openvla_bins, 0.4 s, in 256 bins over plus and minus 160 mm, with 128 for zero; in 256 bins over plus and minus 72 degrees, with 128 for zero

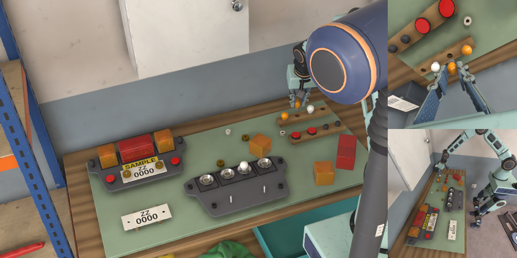R 361 -98 1750, 8 48 87, -100 8 4, 23. Base. Camera 1187, -8 -76 -64

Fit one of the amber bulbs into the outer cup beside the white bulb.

97 136 72 129 139 137 25 128 128 128
